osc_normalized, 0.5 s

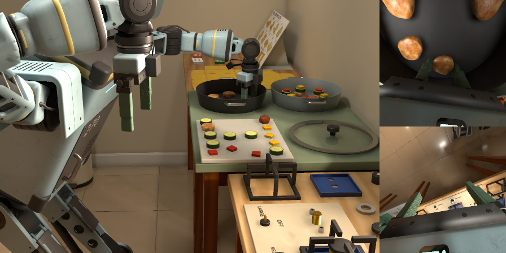R 339 -365 311, 0 0 -100, 0 100 0, 110. L 483 617 22, 1 0 -100, 50 86 0, 49. Base. Camera 606 -1213 629, -18 91 -36, 98 19 0

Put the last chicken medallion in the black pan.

[0.000, 0.000, 0.000, 0.000, 0.000, 0.000, -1.00, 0.000, 0.000, 0.050, 0.000, 0.000, 0.000, -0.16, 0.000, 0.000, 0.000]
